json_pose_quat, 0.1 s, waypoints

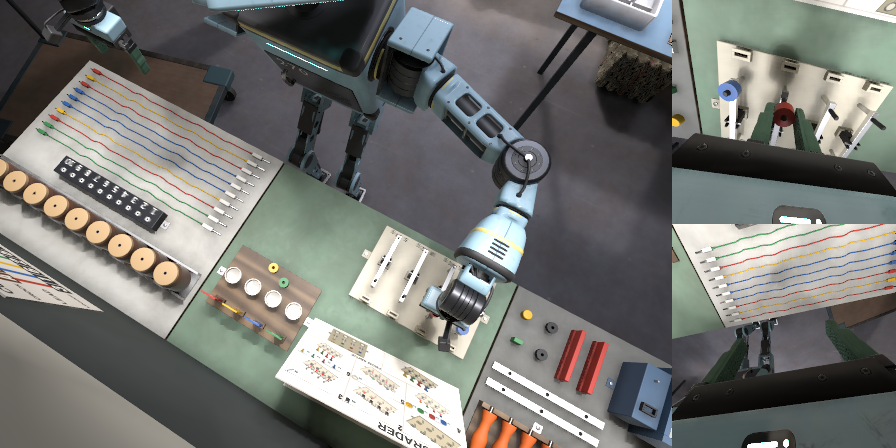R 362 -338 381, 0 0 -100, 0 -100 0, 110. L 485 574 116, 0 0 -100, -1 -100 0, 27. Base. Camera 682 399 1107, -27 -15 -95, -48 88 0
{"right": {"position": [0.362, -0.338, 0.381], "rotation": [0.001, -1.000, 0.000, -0.001], "gripper": 0.110}, "left": {"position": [0.485, 0.574, 0.116], "rotation": [0.001, -1.000, 0.006, 0.000], "gripper": 0.027}, "base": [0.000, 0.000, 0.000]}

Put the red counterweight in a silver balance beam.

{"right": {"position": [0.362, -0.337, 0.381], "rotation": [0.000, -1.000, 0.000, 0.000]}, "left": {"position": [0.484, 0.575, 0.110], "rotation": [0.004, -1.000, 0.005, 0.000], "gripper": 0.000}}
